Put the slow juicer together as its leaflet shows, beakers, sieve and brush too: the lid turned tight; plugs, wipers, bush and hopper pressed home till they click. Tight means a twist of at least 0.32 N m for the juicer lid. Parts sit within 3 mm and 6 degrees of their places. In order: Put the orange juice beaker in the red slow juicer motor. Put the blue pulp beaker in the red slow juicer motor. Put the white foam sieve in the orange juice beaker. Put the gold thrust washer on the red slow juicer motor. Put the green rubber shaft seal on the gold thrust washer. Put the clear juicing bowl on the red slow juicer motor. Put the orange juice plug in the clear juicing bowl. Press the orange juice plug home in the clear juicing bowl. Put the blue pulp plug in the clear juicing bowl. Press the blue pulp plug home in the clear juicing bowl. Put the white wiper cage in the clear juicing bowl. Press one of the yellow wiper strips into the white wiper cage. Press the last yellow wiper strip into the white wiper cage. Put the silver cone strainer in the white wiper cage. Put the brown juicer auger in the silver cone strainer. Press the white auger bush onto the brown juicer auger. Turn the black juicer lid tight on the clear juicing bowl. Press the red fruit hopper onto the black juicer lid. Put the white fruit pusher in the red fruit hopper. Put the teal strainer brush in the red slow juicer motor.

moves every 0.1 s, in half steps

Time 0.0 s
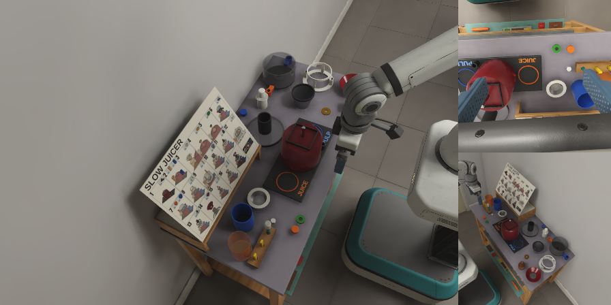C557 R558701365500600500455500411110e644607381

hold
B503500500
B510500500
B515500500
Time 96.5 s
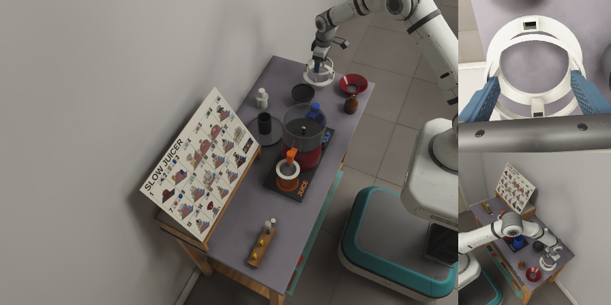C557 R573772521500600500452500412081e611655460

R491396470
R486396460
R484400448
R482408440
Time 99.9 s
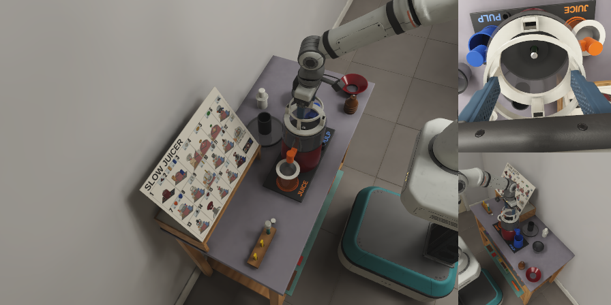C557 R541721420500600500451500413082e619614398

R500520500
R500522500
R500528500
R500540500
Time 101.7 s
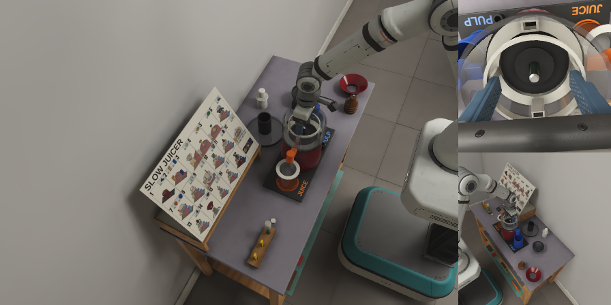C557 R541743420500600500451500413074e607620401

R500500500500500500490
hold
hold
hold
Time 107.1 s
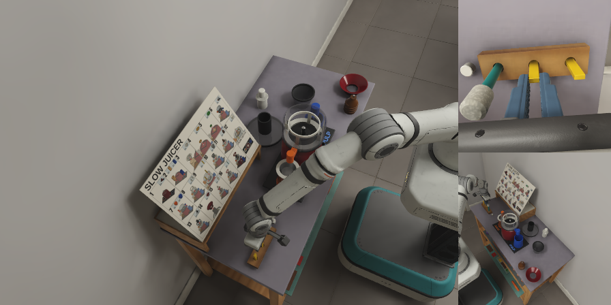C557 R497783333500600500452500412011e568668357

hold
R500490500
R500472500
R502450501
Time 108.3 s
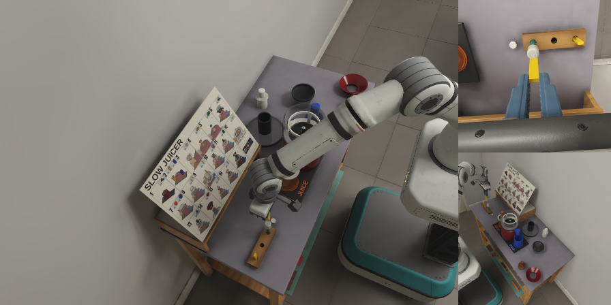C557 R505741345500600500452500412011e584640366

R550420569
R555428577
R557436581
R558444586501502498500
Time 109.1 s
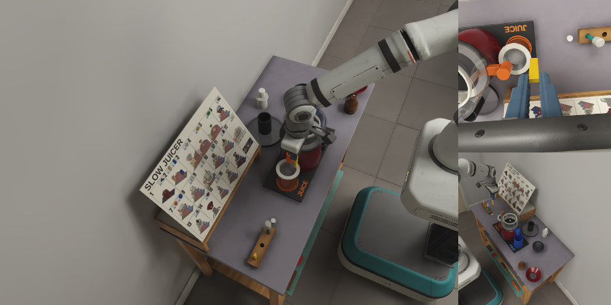C557 R528719377500600500451500413011e610617383

R564474595
R566480596
R566486596
R565492594
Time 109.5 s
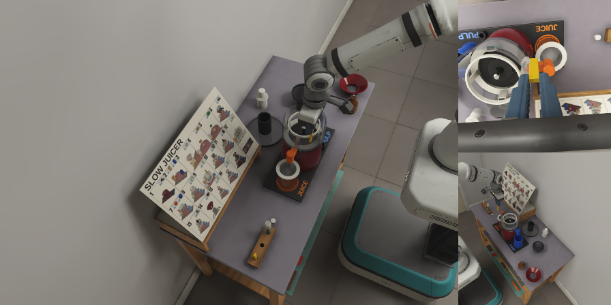C557 R541715396500600500451500413011e623611389

R564498592
R555506577
R538514554
R521516530
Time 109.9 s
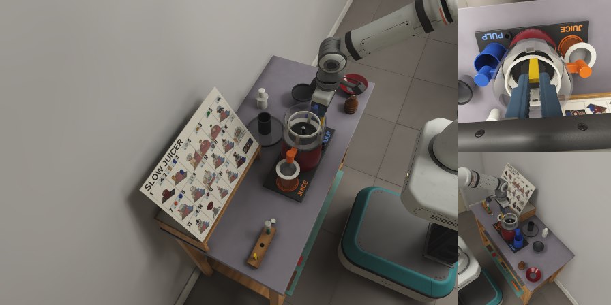C557 R553716413500600500451500413011e630609393

R508510513
hold
hold
hold
hold
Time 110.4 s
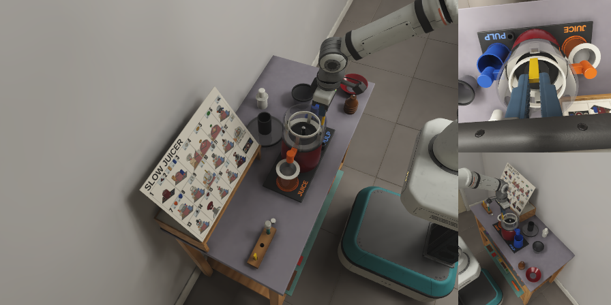C557 R553717413501600500451501413011e630609393

R500516500
R500536500499500502500
R500552500
R499554502
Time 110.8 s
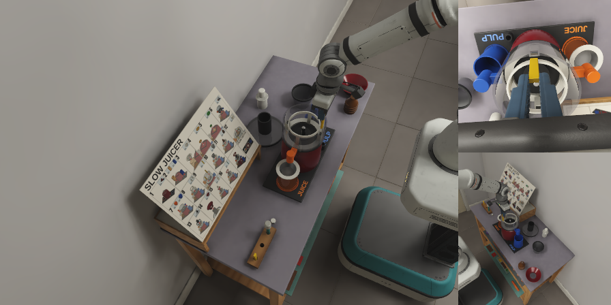C557 R553723414500600500451500413011e627610394

R500546500
R500534500
R500522500
R500516500
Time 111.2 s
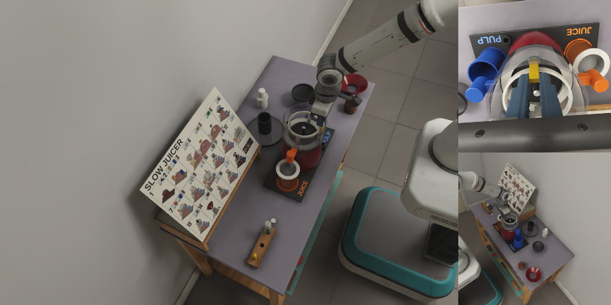C557 R553730414500600500451500413011e623612395

R500510500
hold
hold
hold
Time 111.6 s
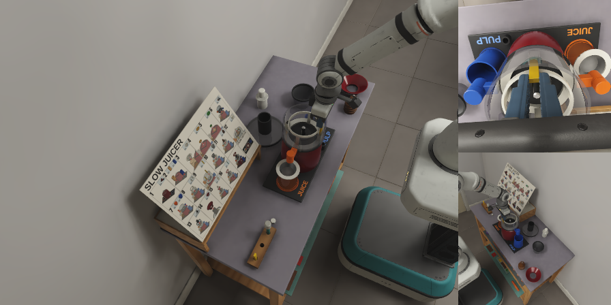C557 R553732414500600500451500413011e622612396

R500514500
R500528500
R500538500
R497534501
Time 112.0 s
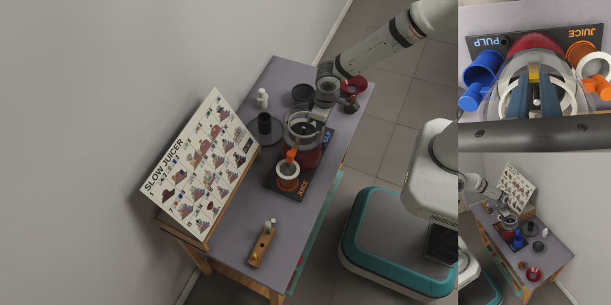C557 R553737414500600500451500413011e619614396

R500532500
R500528500
R499528502
hold
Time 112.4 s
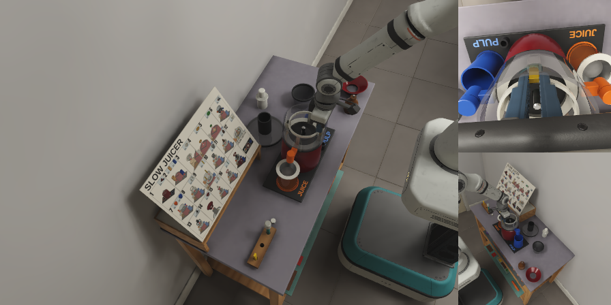C557 R553739413500600500451500413011e617614397

hold
hold
hold
R497520501
R497512501
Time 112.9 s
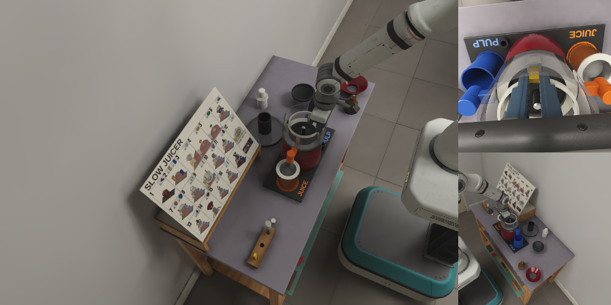C557 R553739413500600500451500413011e617614397

R497504501
R500500500
R500498500
hold
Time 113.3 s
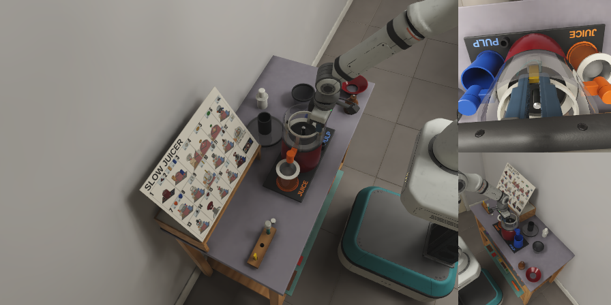C557 R553739414500600500451500413011e618614397

hold
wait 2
R500500500498500499500
R499500502499500497510
hold
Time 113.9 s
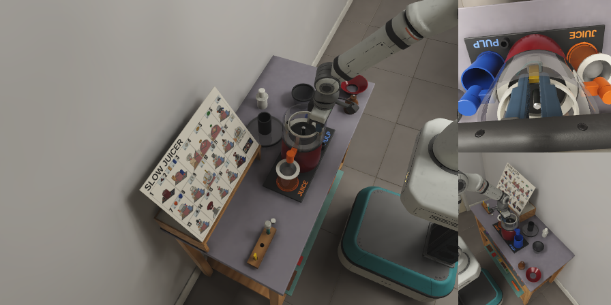C557 R553739414501600499451500413013e617614397

hold
hold
hold
hold
R500482500
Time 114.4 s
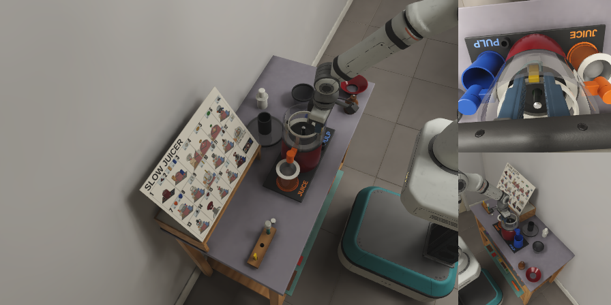C557 R553739414501600499451500413021e617614397

R499464497
R495450489
R485450476500500500507
R467464449
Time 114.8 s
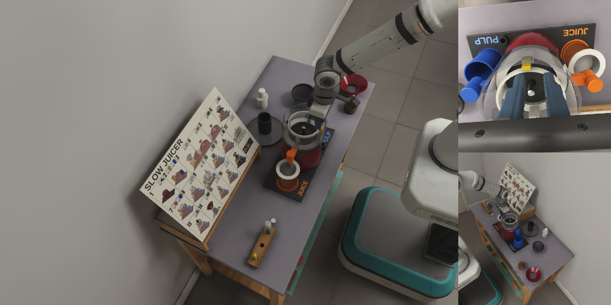C557 R551729410501600500451500413021e622612395

R452484427
R443506412
R439518407
R440528405
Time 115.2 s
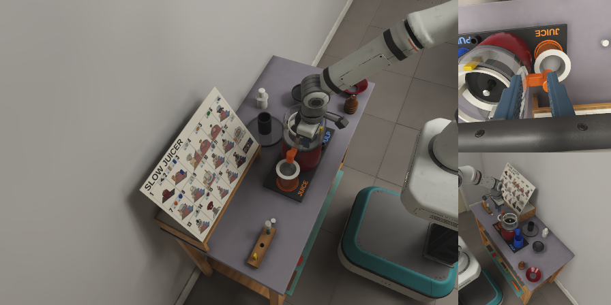C557 R539730393501600500451501413028e615615390

R442534406
R441538408
R440540410
R441544411
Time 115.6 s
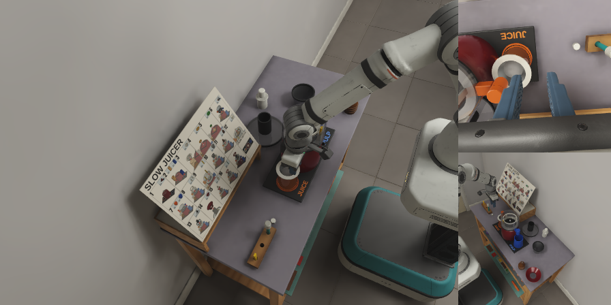C557 R527738374502600500451501413028e602622382

R443546412
R445548413
R445550413
R444552415
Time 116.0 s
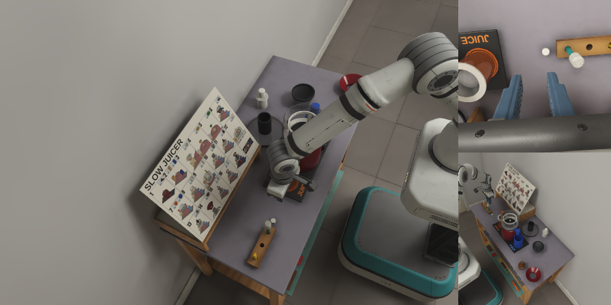C557 R517747358502600500451501413028e590632373

R444552415
R445554416
R445556416
R447558417
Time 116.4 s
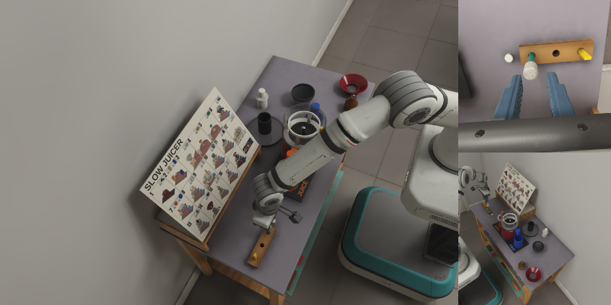C557 R505759339502600500451501413028e579646363

R448560420
R452562425501498503500
R455562434
R468554450
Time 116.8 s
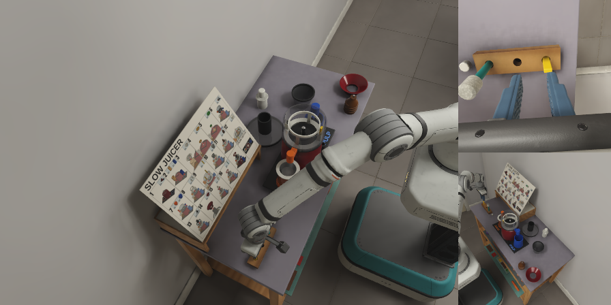C557 R495772324501600501452501412028e571664354

R481542471
R492522487
hold
hold
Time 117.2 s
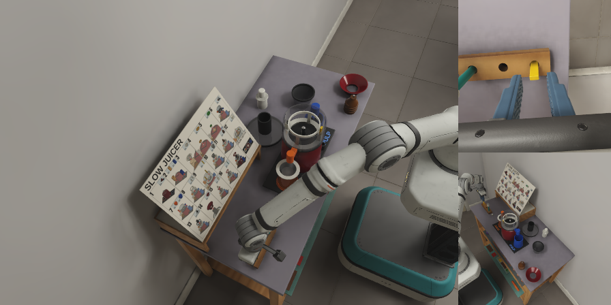C557 R493776321501600501452501412028e569672352

hold
hold
R500514500
R500526500
R502534501
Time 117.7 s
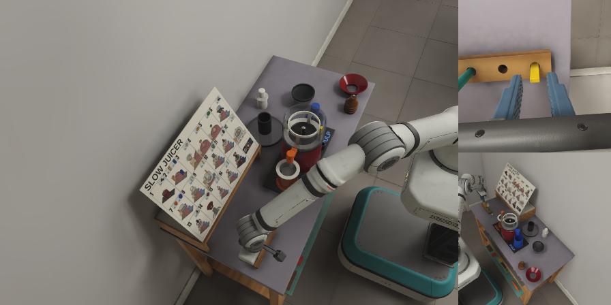C557 R493779321501600501452501412028e568673351

R499528502
R502518501
R500506500
hold
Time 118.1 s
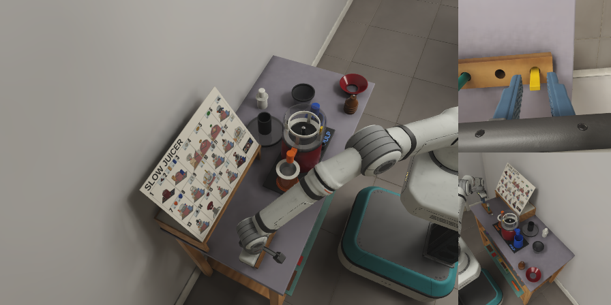C557 R493783321500600500452501412028e567675351

hold
hold
R500500500500500500472
hold
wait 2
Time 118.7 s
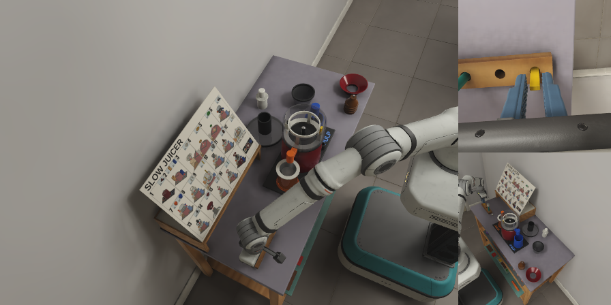C557 R493783321500600500452501412017e567675351

hold
hold
R500490500
R500472500
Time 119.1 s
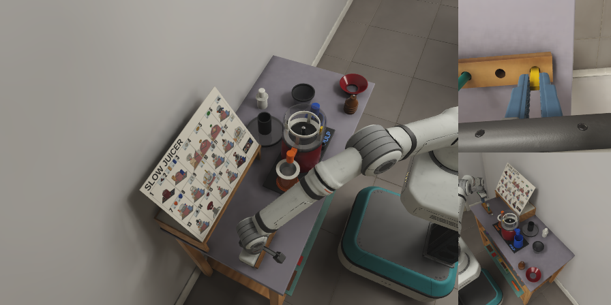C557 R493782321500600500452501412011e567675351

R502452501
R502438504
R504426515
R509412530
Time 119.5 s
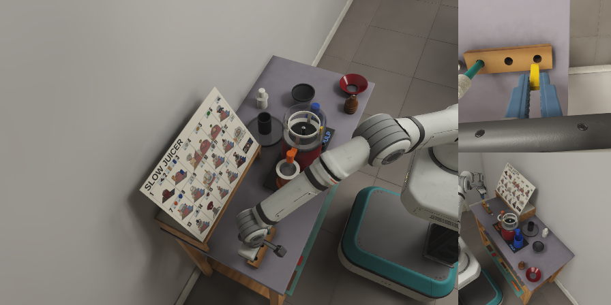C557 R494769323500600500452500412011e570667353

R517404547
R522406560
R526414573
R528422581
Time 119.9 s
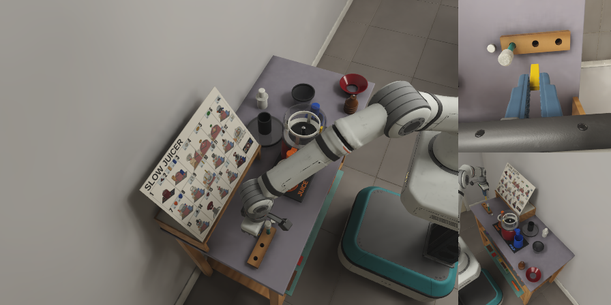C557 R498752334500600500452500412011e577651360

R529428586
R531432588
R531438590
R532442593
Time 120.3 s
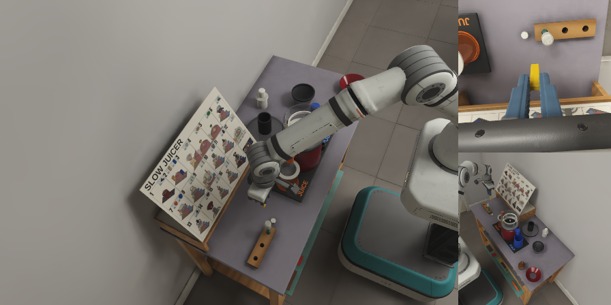C557 R504737354500600500452500412011e585637371

R532446596
R533448599
R533452599501502498500
R532454600
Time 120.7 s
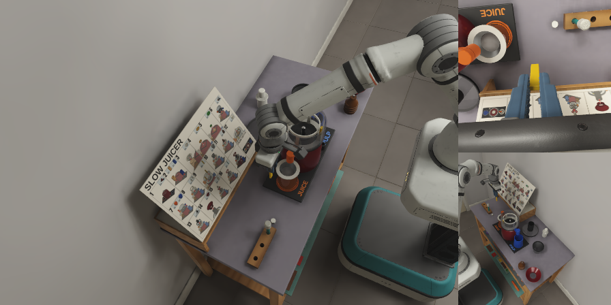C557 R511726374500600500451500413011e594628380

R534458601
R535460603
R535464603
R534468604
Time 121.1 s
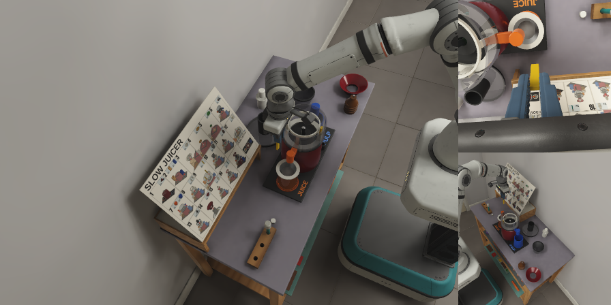C557 R518718395501600500451500413011e602622389

R536472605
R536474605
R536482605
R534492601
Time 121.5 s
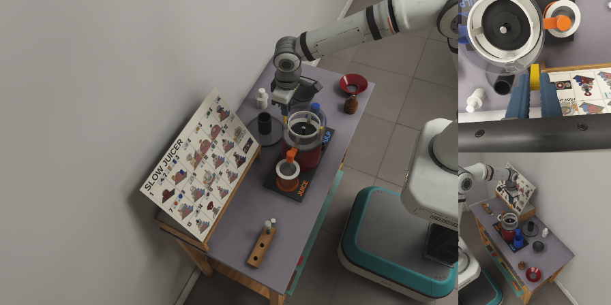C557 R525714414501600500451500413011e609618397

R527506583
R518518555
R510520528
R502512511500500500500
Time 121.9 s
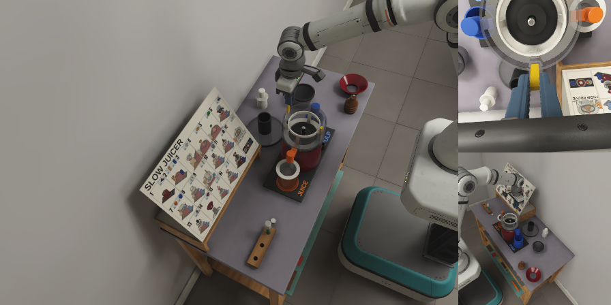C557 R529717427501600500451500413011e610619401

hold
R500500500
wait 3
R500516500
R499536497501500498500
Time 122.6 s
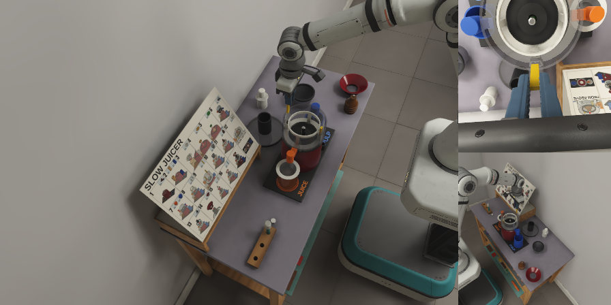C557 R529717428501600500451500413011e609619402

R499552497
R500554500
R502546501
R502534501
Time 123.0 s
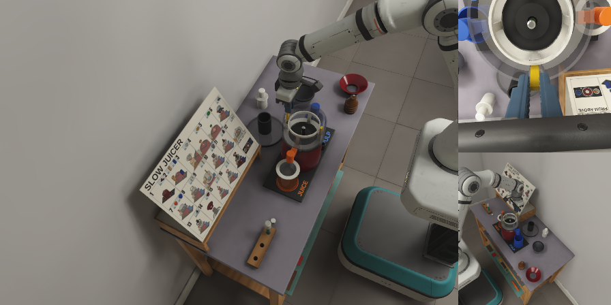C557 R529728427502600500451501413011e605622403

R500524500
R500518500
R500510500
hold
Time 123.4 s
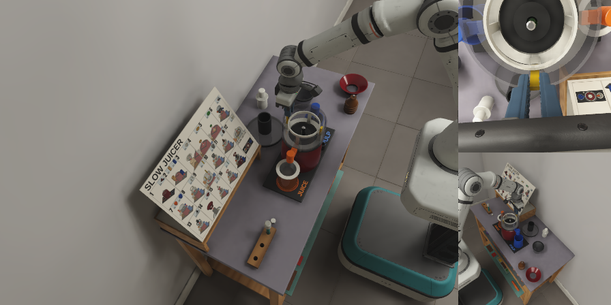C557 R529733427502600500451501413011e603623404

hold
hold
R500514500
R500528500
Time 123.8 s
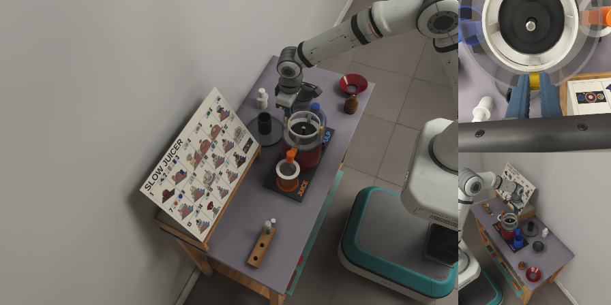C557 R529734427502600500451501413011e603623404

R500538500
R500536500
R503532499
R504528498
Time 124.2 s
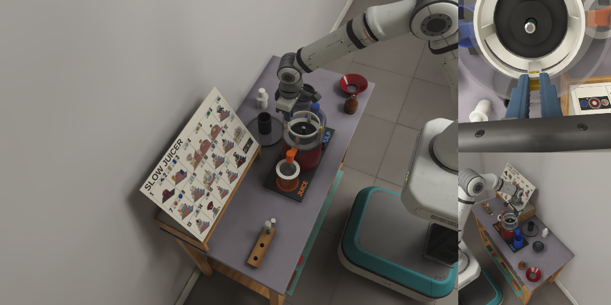C557 R529739427501600500451501413011e600625404

R504528498
hold
hold
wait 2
R504520498
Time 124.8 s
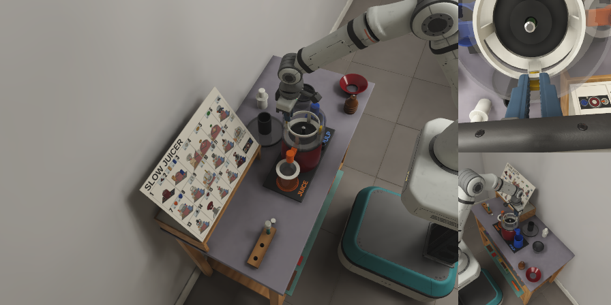C557 R529739428500600501451501413011e600625404

R504512498
R503506499
R503500499
R503498499
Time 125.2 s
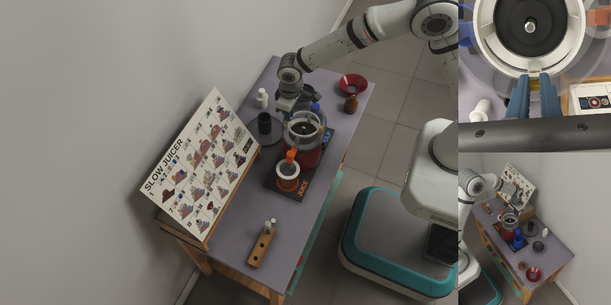C557 R529739428501600500451501413011e601625404

hold
hold
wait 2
R500500500501500503500
R500498500501500506510
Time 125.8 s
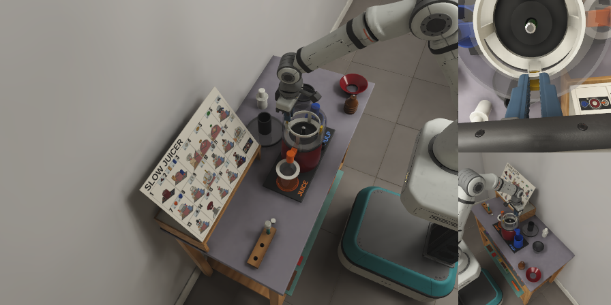C557 R529739427501600500451501413011e601625404

hold
hold
hold
hold
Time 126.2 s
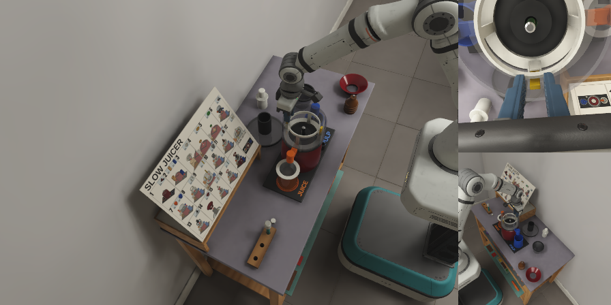C557 R529739428499600501451500413021e601624404

hold
R500484500
R500466500
R501444506
R506434513500500500540
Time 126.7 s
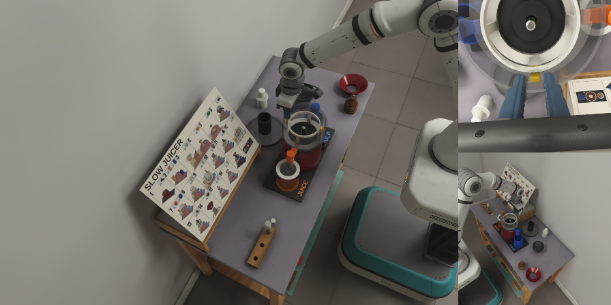C557 R529734428499600501451500413021e604622403

R513440535500500500540
R520456557500500500540
R529484579498500499540
R535508593499500497540
